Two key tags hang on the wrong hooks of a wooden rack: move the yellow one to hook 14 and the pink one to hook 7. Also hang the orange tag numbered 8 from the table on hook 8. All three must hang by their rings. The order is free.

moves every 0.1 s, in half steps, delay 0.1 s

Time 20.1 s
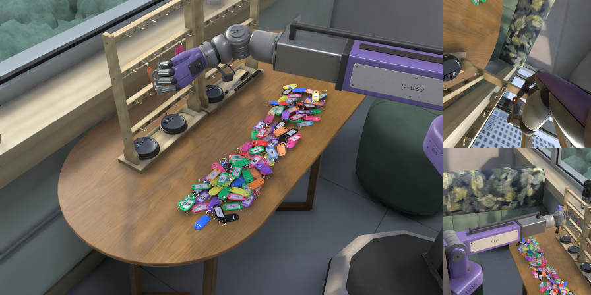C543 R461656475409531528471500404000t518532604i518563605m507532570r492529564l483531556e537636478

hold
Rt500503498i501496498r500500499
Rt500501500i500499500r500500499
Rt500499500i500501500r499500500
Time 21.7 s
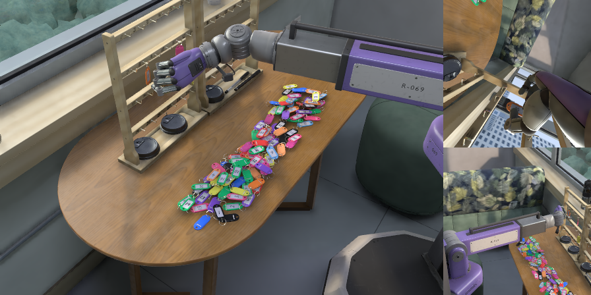C543 R461655475409531528471500404016t518523604i517572605m507536586r492531577l482532569e537636478

R525494489
R539492482l500500501
R545490479
R537492480
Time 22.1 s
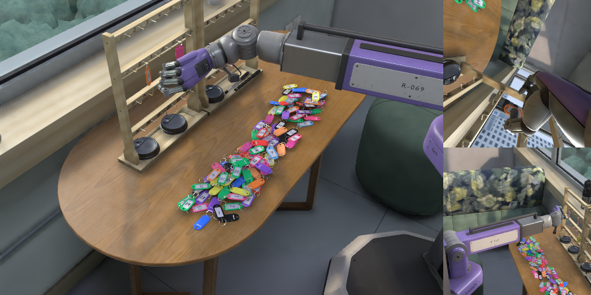C543 R466655473409531528471500404016t518523604i517572605m507536586r492532578l482532570e541636476

R523494489
hold
hold
hold
hold
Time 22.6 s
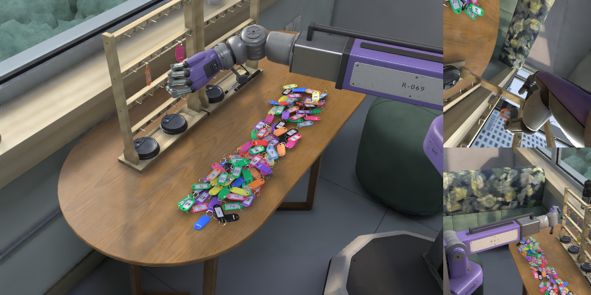C543 R470654471409531528471500404016t518523604i517572605m507536586r492532578l481532570e546635474

Rt500499502i499502503
Rt501493509i498510510
Rt500482515i498521514
Rt496473514i499526509
Rt498477508i501516503
